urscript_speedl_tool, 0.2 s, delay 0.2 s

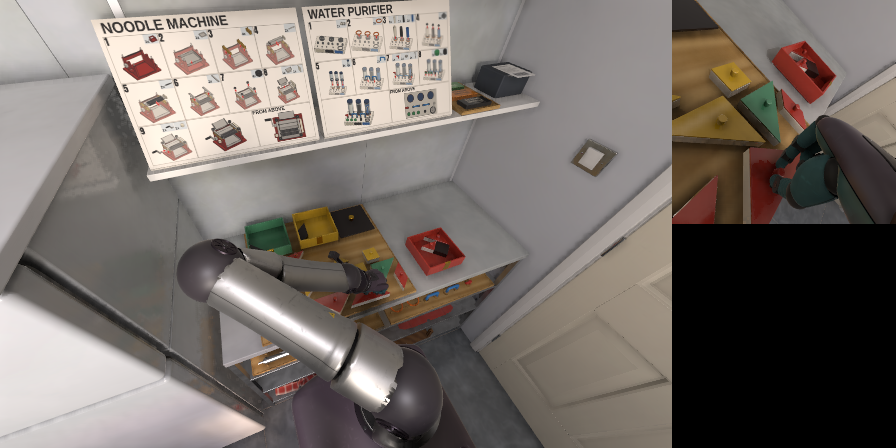R 114 802 432, 0 100 0, 82 0 57, 1, tips 15 35 124, 16 58 126, 6 44 69, -10 41 61, -21 40 55. Base. Camera 1696, 0 74 68, 100 0 0

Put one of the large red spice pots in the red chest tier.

speedl(in_tool([-0.036, 0.276, -0.029, 0.00, 0.00, 0.00]), a=5)
rq_move(255)
set_thumb([0.000, 0.000, 0.000])
set_index([0.000, 0.000, 0.000])
set_middle([0.000, 0.000, 0.000])
set_ring([0.000, 0.000, 0.000])
set_little([0.000, 0.000, 0.000])
set_base([0.000, 0.000, 0.00])
